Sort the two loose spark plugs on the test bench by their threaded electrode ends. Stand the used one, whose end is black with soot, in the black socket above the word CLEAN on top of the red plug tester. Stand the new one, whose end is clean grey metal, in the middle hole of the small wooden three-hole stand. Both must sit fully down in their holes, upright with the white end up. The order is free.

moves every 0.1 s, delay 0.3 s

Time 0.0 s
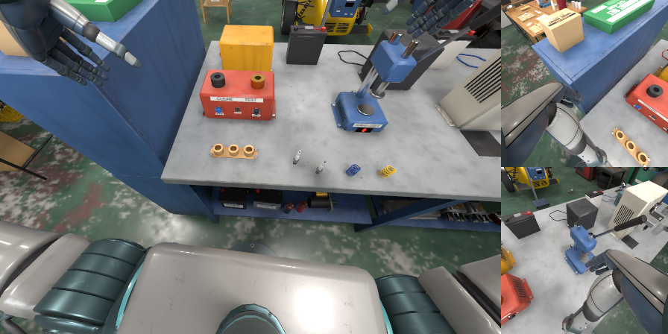C559 R577534359455587521585535540093t515490622i521603619m504605623r487605619l472601598e598523262 L439543331545586522585465461093t515510622i521397619m504395623r487394619l472398598e385546266

hold
Lm500501500
Li498500500m500515501r500508502l500502501
Li496500500m500539494r500536501l501519507
Li495500500m501558477r501558485l504543503
Lm502552466r503561465l509561482
Lm502530470r504539462l509549468
Li499500500m501511483r503517471
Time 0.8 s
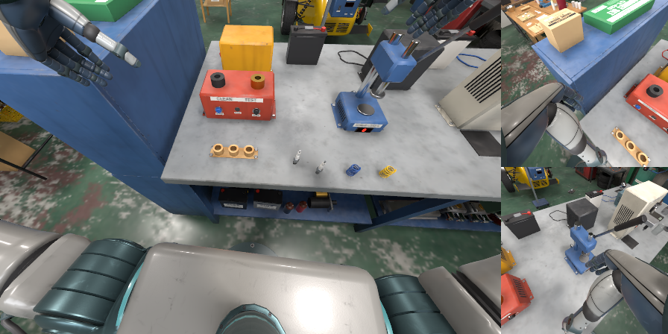C559 R577534359455587521585535540093t515490622i521603619m504605623r487605619l472601598e598523262 L439543331545586522585465461086t515510622i519397619m504422622r487416622l472409603e385546266

Lm501503493r501505487l503508483
Ll502502494
L500500501r500501498
L502500503501500502500r500500498l501500499
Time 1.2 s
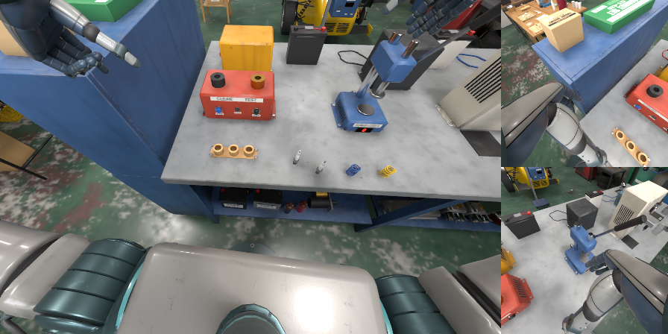C559 R577534359455587521585535540093t515490622i521603619m504605623r487605619l472601598e598523262 L439543331545586522585465461065t515510622i516397619m506463588r491468582l481466575e385546266

L505501508503500505500
L509502514505501507500
L515502519508502510500e508488506
L520503523510503511500e511484507
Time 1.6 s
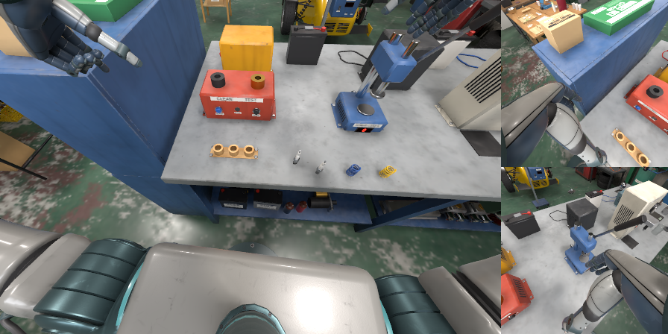C559 R577534359455587521585535540093t515490622i521603619m504605623r487605619l472601598e598523262 L439543332543587523586467461065t515510622i516397619m506464587r491469579l482468571e385545267

L527504527512505512500e513482510
L536507529514507511500e516482513
L545509529515510510500e519481515
L554514528515513508500e522482516
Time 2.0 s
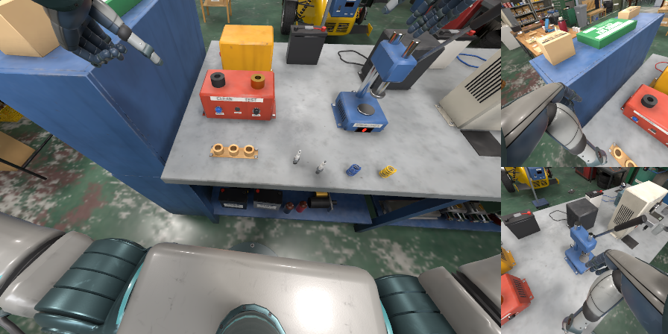C559 R577534359455587521585535540093t515490622i521603619m504605623r487605619l472601598e598523262 L446544341531589532588486455065t515510622i516397619m506464587r491468579l482468571e389540270

L562519524514517506500e524482517
L568526516512519503500e525484517
L573532508509521499500e527485517
L573539499505523497500e527488516
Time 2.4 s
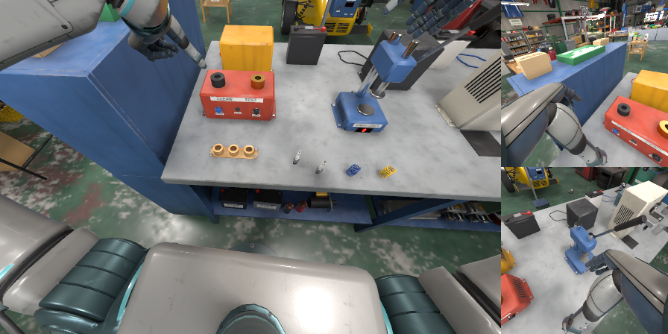C559 R577534359455587521585534540093t515490622i521603619m504605623r487605619l472601598e598523262 L466549354525585546580509440065t515510622i516397619m506464587r491468579l482468571e397532276

L572544490501523495500e527490516
L566546481498522493500e527492515
L558547475494521493500e524494513
L549544471492519493500e522496511
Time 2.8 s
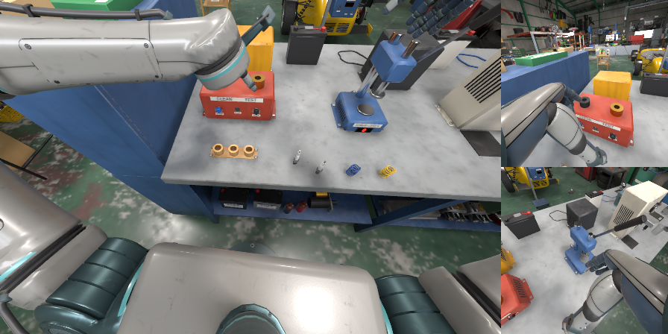C559 R577534359455587521585535540093t515490622i521603619m504605623r487605619l472601598e598523262 L498564356539580545557516420065t515510622i516397619m507464587r491468579l482468571e410525284

L540541470491516494500e520498510
L531535471491513495500e517499508
L523527476492510496500e513499506
L515519482494507497500e509500504
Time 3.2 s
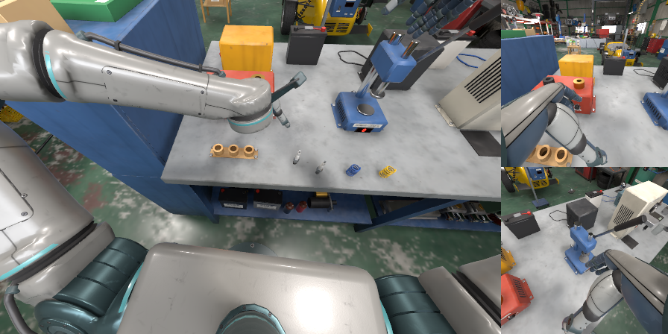C559 R577534359455587521585535540093t515490622i521603619m504605623r487605619l472601598e598524262 L522584344557579523533504406065t515510622i516397619m506464587r491468579l482468571e421521290

L508511489496504498500e505500502
L502504496
L500500499
hold
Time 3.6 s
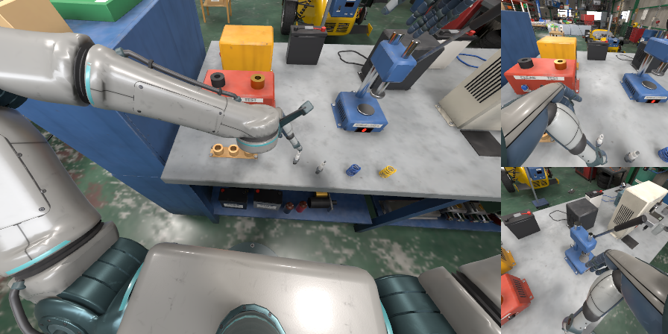C559 R577534359455587521585535540093t515490622i521603619m504605623r487605619l472601598e598523262 L531594335562578509521494403065t515510622i516397619m506464587r491468579l482468571e428521292

hold
L500507500t500494500i500505502
L500515500t500488500i500511503
L500519500t500488500i500511503
L500519500t500490498i499510499
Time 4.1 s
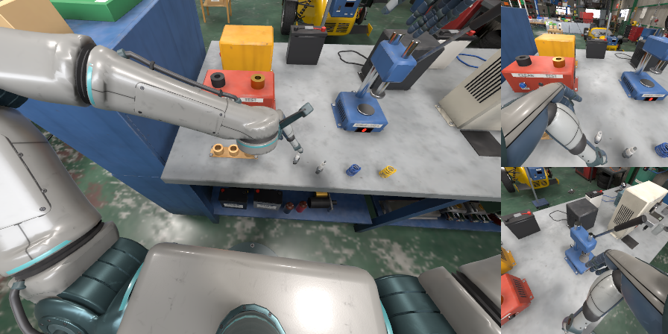C559 R577534359455587521585535540093t515490622i521603619m504605623r487605619l472601598e598523262 L532595334563577507520492402065t515510622i516397619m507464587r491468579l482468571e428521292

L500520500t500490491i499511490
L500520500t500489487i501513484
L500520500t501489487i502510486
L500519500t502488490i502510492
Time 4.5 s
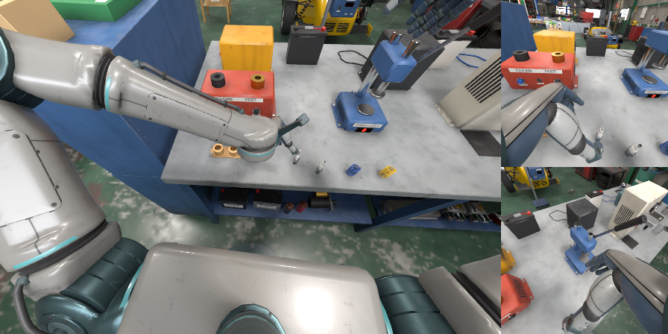C559 R577534359455587521585535540093t515490622i521603619m504605623r487605619l472601598e598523262 L532602334563577507520492402046t515497622i515409622m506464587r491468579l482468571e431523295

L499519500t501492496i499500500
L499518500t500493498i501507497m500501498r500501498l501500498
L500515500t500497498i500504499m499500500r500500499l501500500
L500511500t500495498i501509496m500500499r500500498l501500499
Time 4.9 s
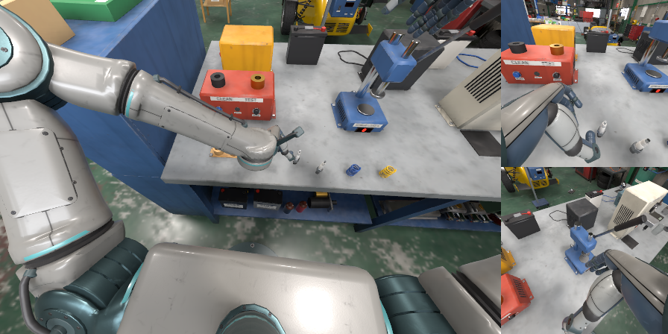C559 R577534359455587521585535540093t515490622i521603619m504605623r487605619l472601598e598523262 L532610334563577506520492402025t516483608i517423606m507464587r491468579l482468571e433526300

L500506500t501487496i502515494m500501496r500501496l501501497
Lt500499500i500503500m500500501r500500499l500500501
Lt500503500i499496502r500500501
Lm500499503
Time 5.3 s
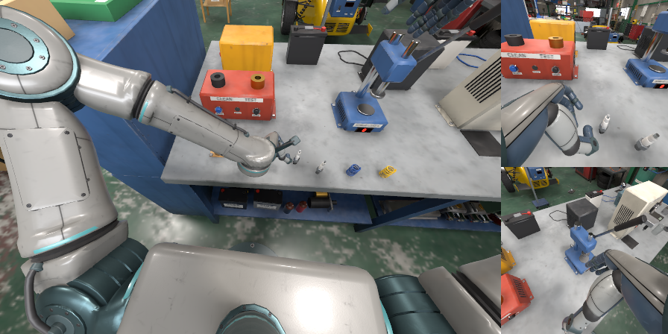C559 R577534359455587521585535540093t515490622i521603619m504605623r487605619l472601598e598523262 L532617334563577507520492402015t517476604i517429605m506464586r491469578l482468570e436529303

hold
hold
hold
hold
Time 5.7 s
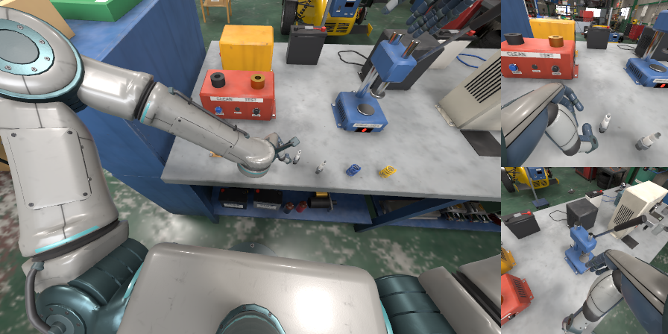C559 R577534359455587521585535540093t515490622i521603619m504605623r487605619l472601598e598523262 L532617334563577507520492402012t517475604i517431605m506464586r491469578l481468570e436530303

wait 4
L507507501t500498500i500502500
L514513503t501491498i502509497m500501497r500501497l501500498
L519517504t500497499i500503499m500500499r500500499l501500500
L520517504t501489497i502510496m500501497r500501497l501500498
L519514503t500501500i500502500m500500501r500500501l500499501
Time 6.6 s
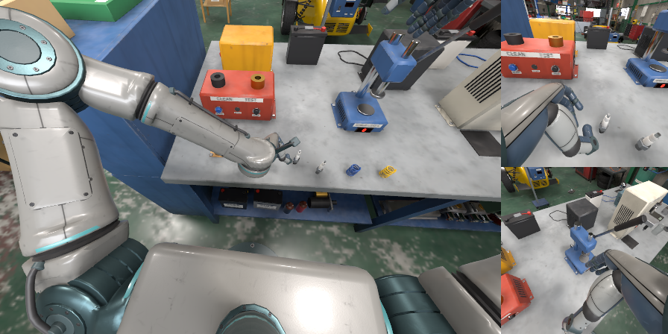C559 R577534359455587521585535540093t515490622i521603619m504605623r487605619l472601598e598523263 L533618334563577507520492402014t517476604i517430605m506464587r491469578l481468571e437530304

L516510503t501495499i501508498m500501498r500501497l501500498
L513506502t500505502i499495503m500499503r500499501l500499502
L509504502m500499502
L505502501
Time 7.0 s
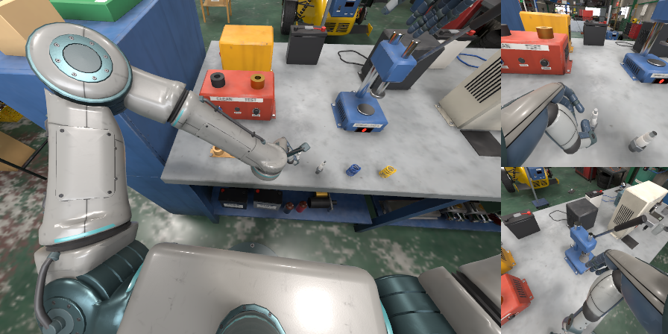C559 R577534359455587521585535540093t515490622i521603619m504605623r487605619l472601598e598523262 L541625336563577506520492402000t518467602i519439602m506465584r492469577l482468569e447535308

hold
L500500500
hold
hold
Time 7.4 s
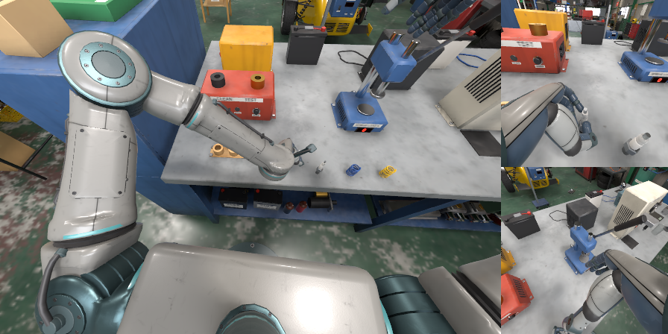C559 R577534359455587521585535540093t515490622i521603619m504605623r487605619l472601598e598523262 L545627336563577506520492402007t518471604i518434605m507464587r492468578l482468570e451537309

L500501500500500501500t500495500i501505499
L501503500
hold
Li500504499
Lt500498500i500504499
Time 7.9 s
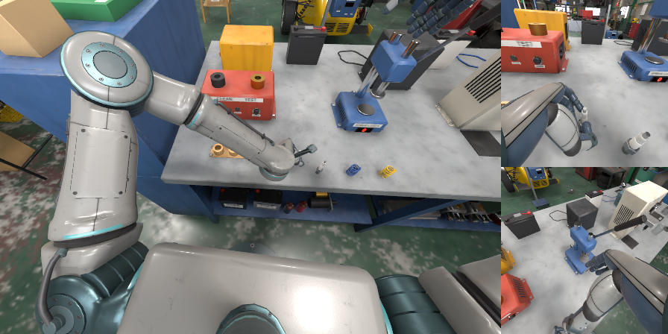C559 R577534359455587521585535540093t515490622i521603619m504605623r487605619l472601598e598523262 L545628336563578506520492402005t518470604i518436605m507464587r492468578l482467570e451537309

Lt500498500i500504499
Lt500499500i500502500
Lt500499499i500501499r500501499l501500500
Lt501497498i501504498m500501496r500501496l501501497
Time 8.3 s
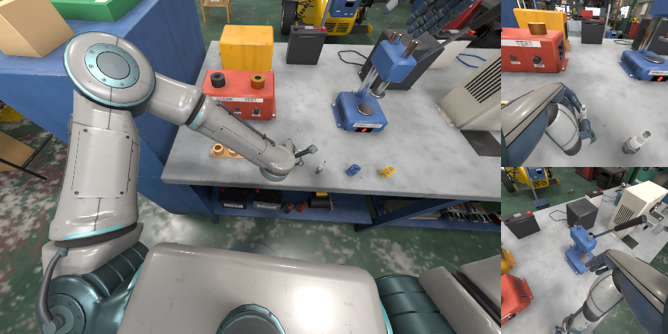C559 R577534359455587521585535540093t515490622i521603619m504605623r487605619l472601598e598523262 L546628336563578506520492402000t518466604i519441604m507464587r492468578l482467570e452537309

Lt500495497i501506497m500502496l502501496
Lm500502496r500501496
Lt500494498i501507497m500502496r500501496l502500496
Lm500502496r500501496l501501496
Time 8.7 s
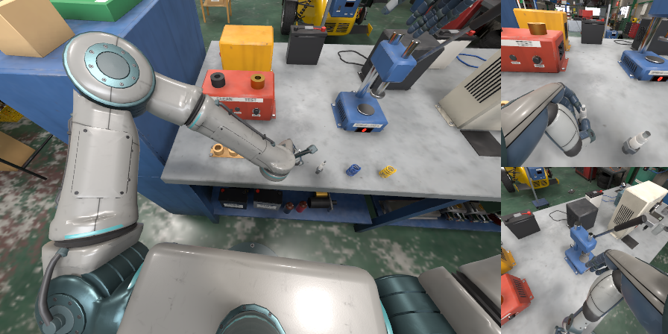C559 R577534359455587521585535540093t515490622i521603619m504605623r487605619l472601598e598523262 L545628336563578506520492402000t518465603i519442604m507464585r492469576l482468569e452537309

Lm500501496r500501496
Li501507496m500501496r500501496l501501496
Lm500501496r500501496l501500496
L500499500m500501496r500501496
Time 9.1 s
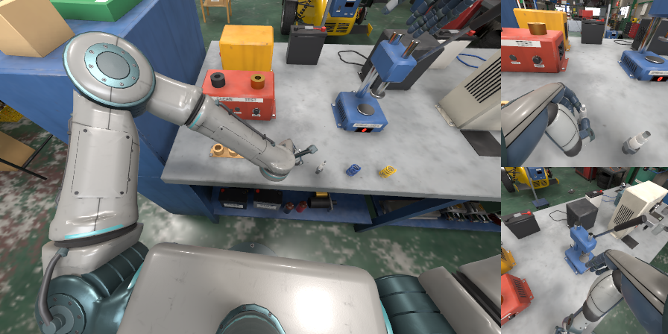C559 R577534359455587521585535540093t515490622i521603619m504605623r487605619l472601598e598523262 L546628336563578506520492402000t518464604i519442604m507467580r492470572l483469563e452537309

L500492500m500501496r500501496l500500497
L500482500m500501496r500500496
L500472500
L500464500m500500497r500500497l501499499
L499456501500498499500
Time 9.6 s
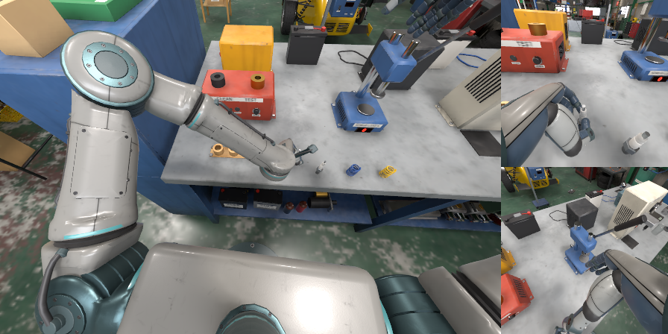C559 R577534359455587521585535540093t515490622i521603619m504605623r487605619l472601598e598523262 L545627336563578506520492402000t518464604i519442604m507468575r492471567l483470559e452536309

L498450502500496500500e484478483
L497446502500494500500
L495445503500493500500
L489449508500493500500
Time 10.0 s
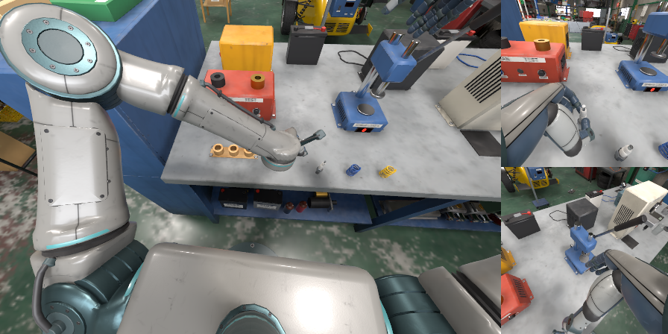C559 R577534359455587521585535540093t515490622i521603619m504605623r487605619l472601598e598523262 L545612337563577507521492403000t518464604i519442604m507468571r492472565l483469557e447528303

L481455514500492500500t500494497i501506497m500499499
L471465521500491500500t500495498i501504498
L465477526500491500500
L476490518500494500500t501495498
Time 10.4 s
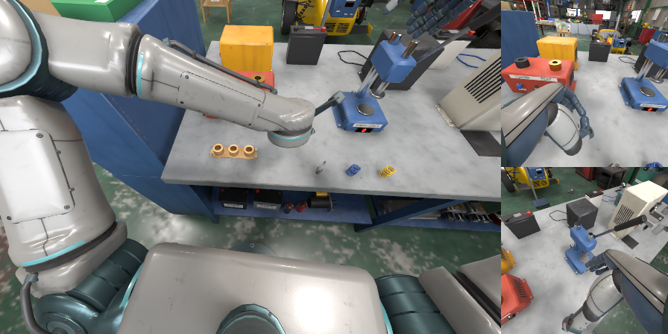C559 R577534359455587521585535540093t515490622i521603619m504605623r487605619l472601598e598524263 L542589339562577514531492405000t518460602i520447601m507468570r492472564l483469556e440520295

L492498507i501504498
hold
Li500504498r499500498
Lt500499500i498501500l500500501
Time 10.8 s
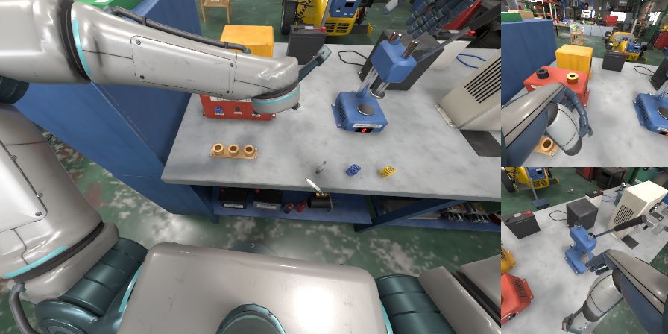C559 R577534359455587521585535540093t515490622i521603619m504605623r487605619l472601598e598524262 L530578348560577521542492409000t518458602i521448601m507467570r492472564l483469556e431518291

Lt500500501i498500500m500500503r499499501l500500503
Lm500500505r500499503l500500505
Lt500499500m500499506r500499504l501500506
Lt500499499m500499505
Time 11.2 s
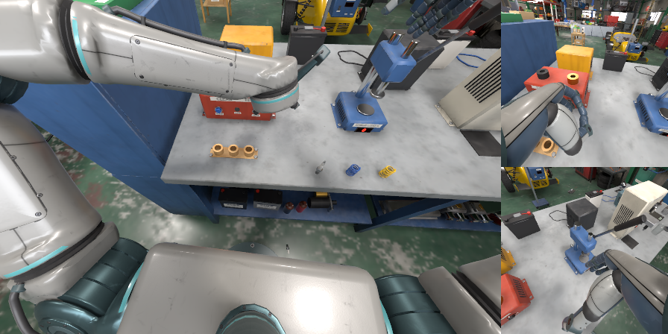C559 R577534359455587521585535540093t515490622i521603619m504605623r487605619l472601598e598524262 L530578348560577521542492410000t518459602i521448602m507467570r492472564l483469556e431518291

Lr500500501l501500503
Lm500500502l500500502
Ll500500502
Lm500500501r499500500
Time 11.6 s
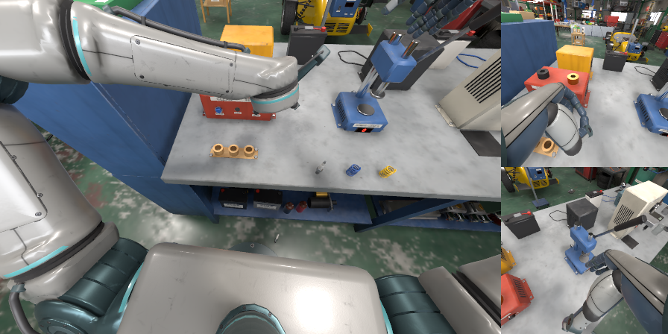C559 R577534359455587521585535540093t515490622i521603619m504605623r487605619l472601598e598524262 L530578348560577521542492410000t518459604i520447602m507467576r492471569l483469561e431518291

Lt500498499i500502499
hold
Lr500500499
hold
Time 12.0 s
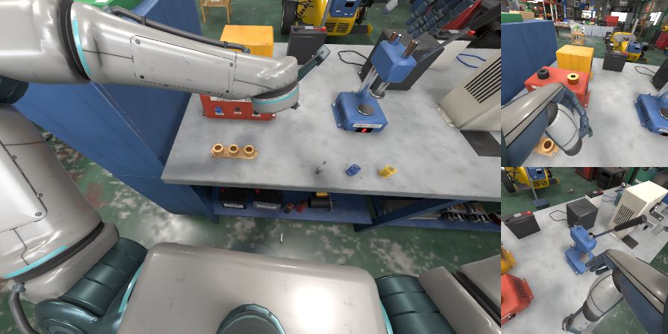C559 R577534359455587521585535540093t515490622i521603619m504605623r487605619l472601598e598524262 L530578348560577521542492410000t518460603i520447602m507467578r492471570l483469562e431518291

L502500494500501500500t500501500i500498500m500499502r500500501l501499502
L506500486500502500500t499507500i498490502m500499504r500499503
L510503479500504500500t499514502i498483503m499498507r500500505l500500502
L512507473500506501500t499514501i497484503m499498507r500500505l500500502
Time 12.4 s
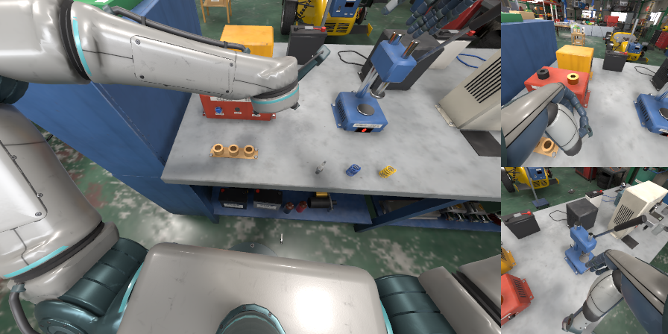C559 R577534359455587521585535540093t515490622i521603619m504605623r487605619l472601598e598524262 L530578348560577521542492410000t517459603i520448602m507467578r492471570l482469563e431518291

L513516470500509501500t500510501i499490501r500499503l500500502
L514525469499511501500r500498503l500499506
L515534474499512501500t501502500i500499500
L515540481499512501500
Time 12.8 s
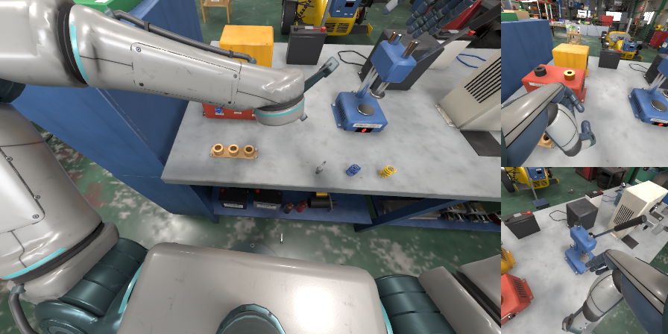C559 R577534359455587521585535540093t515490622i521603619m504605623r487605619l472601598e598524262 L534580339560578518537493407007t516471604i518433605m506465584r492470575l482469565e432517290

L515542488499512501500
L515539493500511501500
L514535496500508501500
L513531499500506500500
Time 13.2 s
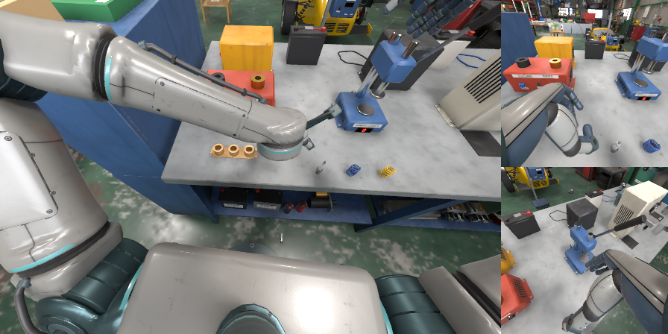C559 R577534359455587521585535540093t515490622i521603619m504605623r487605619l472601598e598524263 L540594328561579507521492402014t517476604i517429605m506464586r492468578l482468570e437520294

L511526500500504500500
L509522500500502500500
L507517500
L505512501
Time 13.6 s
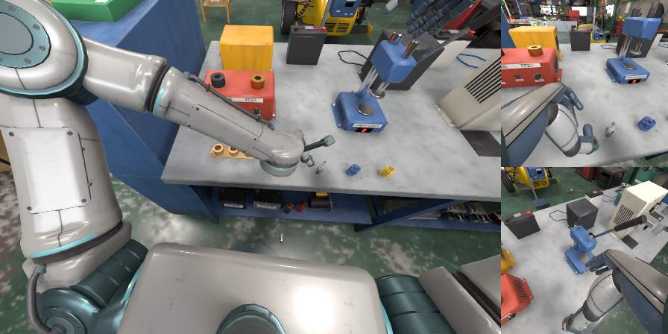C559 R577534359455587521585534540093t515490622i521603619m504605623r487605619l472601598e598524262 L547609325561580498507492401014t517476604i517429605m506464586r492468579l482468570e445526301

L503507500
L501502500500500500500
hold
hold
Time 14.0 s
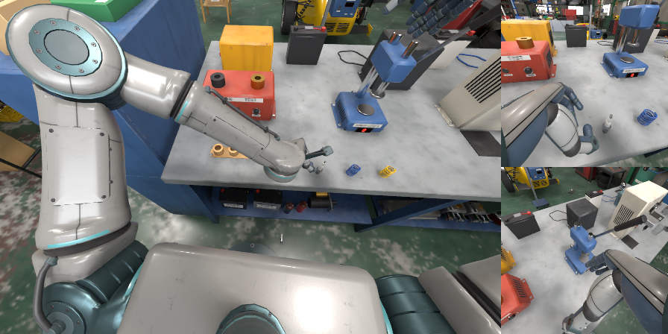C559 R577534359455587521585535540093t515490622i521603619m504605623r487605619l472601598e598523262 L550617325560580497506492400014t517476604i517429605m506464586r492468579l482468570e450530305

hold
L507507500t500499500i500501500
L515514500t500496499i500504499m500500499r500501498l500500499
L520518500t500496500i500504500m500500501r500500499l500499501
L522518501t500498499i500502499m500499500r500501499l500499500
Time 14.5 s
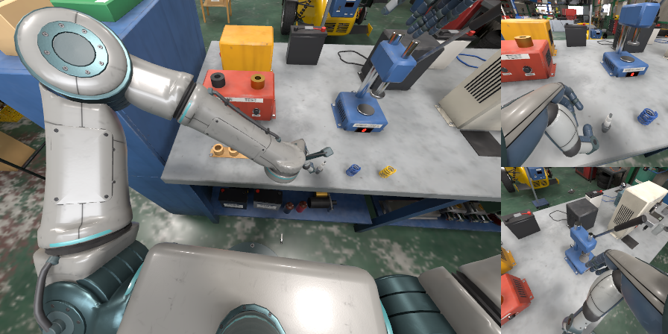C559 R577534359455587521585535540093t515490622i521603619m504605623r487605619l472601598e598524262 L550618325561580497506492400014t517476604i517429605m506464586r492468579l482468570e450531305

L520516500t500499500i500501500l500499501
L517512500i500502499m500500499
L513507501i500501500m500500501l500500501
L510504501t500499500i500502500m500501500l500501500
